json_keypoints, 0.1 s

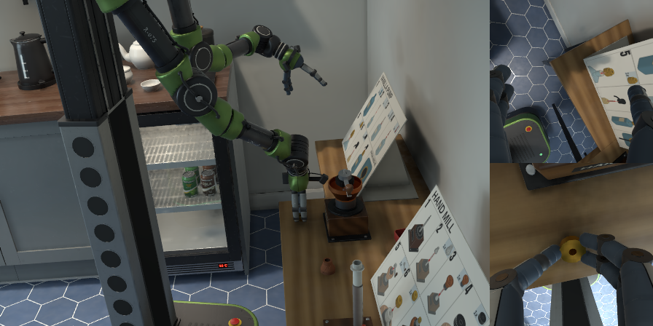R 430 45 24, 1 -10 -99, 10 -99 11, 19, tips 0 -19 144, 12 17 146, -12 17 147. L 394 571 228, 38 18 -91, 88 -37 30, 126, tips 0 75 145, 12 -74 147, -12 -74 147. Base. Camera 670 -1432 974, -23 86 -45, 97 20 -10
{"right": {"points": [428.7, 57.5, 143.0, 427.9, 64.3, 21.6, 431.8, 25.7, 25.7], "thumb": [0.0, -19.0, 144.0], "index": [11.5, 17.3, 146.4], "middle": [-11.5, 16.9, 146.6]}, "left": {"points": [347.7, 548.7, 336.1, 458.0, 543.8, 249.3, 329.3, 597.7, 205.8], "thumb": [0.0, 75.2, 145.4], "index": [11.5, -74.1, 146.5], "middle": [-11.5, -74.1, 146.5]}, "base": [0.0, 0.0, 0.000]}

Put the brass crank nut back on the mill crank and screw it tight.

{"right": {"points": [434.5, 56.0, 191.7, 434.2, 55.3, 71.1, 438.7, 31.4, 73.7], "thumb": [0.0, 4.9, 132.5], "index": [11.5, -2.9, 138.4], "middle": [-11.5, -5.1, 137.6]}, "left": {"points": [347.4, 548.4, 336.3, 457.8, 543.6, 249.5, 329.1, 597.5, 205.9]}}
